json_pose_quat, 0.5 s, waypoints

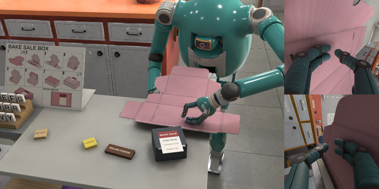R 270 -39 765, -1 90 44, 2 -44 90, 13, tips 0 -16 146, 12 14 147, -12 14 146. L 539 21 785, 4 -71 -71, 3 -71 71, 8, tips 0 15 145, 12 -10 145, -12 -10 145. Base. Camera 1544 290 1600, -75 -36 -55, -40 91 -5
{"right": {"position": [0.270, -0.039, 0.765], "rotation": [0.010, -0.003, -0.529, -0.849], "gripper": 0.013, "thumb": [0.000, -0.016, 0.146], "index": [0.012, 0.014, 0.147], "middle": [-0.012, 0.014, 0.146]}, "left": {"position": [0.539, 0.021, 0.785], "rotation": [0.383, 0.923, 0.022, 0.013], "gripper": 0.008, "thumb": [0.000, 0.015, 0.145], "index": [0.012, -0.010, 0.145], "middle": [-0.012, -0.010, 0.145]}, "base": [0.000, 0.000, 0.000]}

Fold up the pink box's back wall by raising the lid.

{"right": {"position": [0.343, -0.031, 0.826], "rotation": [-0.051, -0.117, -0.597, -0.792], "middle": [-0.012, 0.015, 0.147]}, "left": {"position": [0.539, 0.021, 0.775], "rotation": [0.384, 0.923, 0.025, 0.008], "gripper": 0.017, "thumb": [0.000, 0.015, 0.146], "index": [0.012, -0.019, 0.148], "middle": [-0.012, -0.019, 0.148]}}
